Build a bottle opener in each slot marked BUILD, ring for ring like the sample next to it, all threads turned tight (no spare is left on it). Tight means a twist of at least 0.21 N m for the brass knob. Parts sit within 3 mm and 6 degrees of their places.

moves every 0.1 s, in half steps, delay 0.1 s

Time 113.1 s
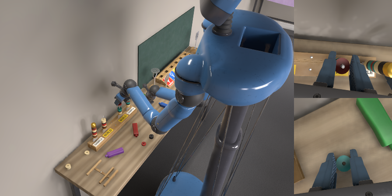C540 R503821617468587538575499566027e589753554 L463783578463586535563496578028e527742490

L500530500
L500528500498500500500
L500524500
L500516500500500500514
L500508500
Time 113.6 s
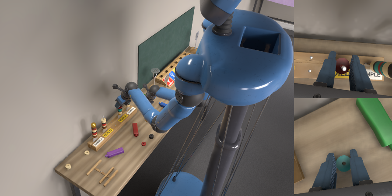C540 R503821617468587538575499566027e589753554 L463790578461587531563500578028e527742491

hold
L502500500
R500496500 L504498497
R500480498 L511488491
R501458494500500502500 L523478479
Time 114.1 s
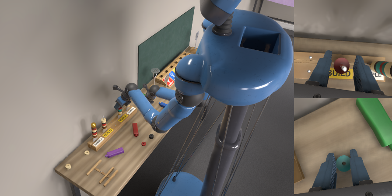C540 R503820617467587538575500566027e589753554 L463791578461587531563500578042e527742491

R497434480501496504500 L539476463504502501500
R494418467501492506500 L551480447507502505500
R486414451499488506500 L558492434509502505500
R476416439499484504500 L559504428509504505500
R465420432499482504500 L559516424506504503500
